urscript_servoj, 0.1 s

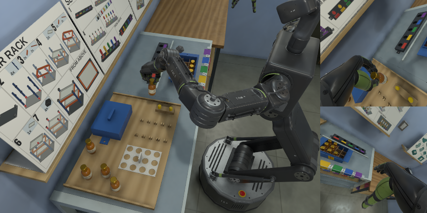R joints 48 100 -1 124 103 -92 33, 314 -373 1167, 0 0 -100, 100 0 0, 96, tips 15 -12 123, 21 106 124, 4 106 125, -13 107 122, -28 104 102. L joints 118 57 -112 104 82 -58 40, 538 254 1030, 1 -1 -100, -98 18 -1, 18, tips 15 -31 124, 24 -64 125, 6 -64 125, -10 -43 56, -22 -42 52. Torso joints 389. Base. Camera 112 956 1778, 32 -58 -75, -88 -48 0
servoj([0.8291, 1.7374, -0.0224, 2.1675, 1.7978, -1.6123, 0.5841]) # right
rq_move(0) # right
set_thumb([0.015, -0.012, 0.123]) # right
set_index([0.021, 0.106, 0.124]) # right
set_middle([0.004, 0.106, 0.125]) # right
set_ring([-0.013, 0.107, 0.122]) # right
set_little([-0.028, 0.104, 0.102]) # right
servoj([2.0548, 0.9979, -1.9508, 1.8069, 1.4288, -1.0115, 0.7000]) # left
rq_move(208) # left
set_thumb([0.015, -0.031, 0.124]) # left
set_index([0.024, -0.064, 0.125]) # left
set_middle([0.006, -0.064, 0.125]) # left
set_ring([-0.010, -0.043, 0.056]) # left
set_little([-0.022, -0.042, 0.052]) # left
set_torso([0.389])
set_base([0.000, 0.000, 0.0000])

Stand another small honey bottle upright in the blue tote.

servoj([0.8271, 1.7381, -0.0194, 2.1658, 1.7993, -1.6126, 0.5833]) # right
servoj([2.0582, 0.8913, -1.9539, 1.8408, 1.4130, -0.9922, 0.8038]) # left
rq_move(246) # left
set_thumb([0.016, -0.040, 0.121]) # left
set_index([0.022, -0.058, 0.124]) # left
set_middle([0.006, -0.060, 0.123]) # left
set_little([-0.022, -0.042, 0.051]) # left
set_base([0.000, 0.000, -0.0001])
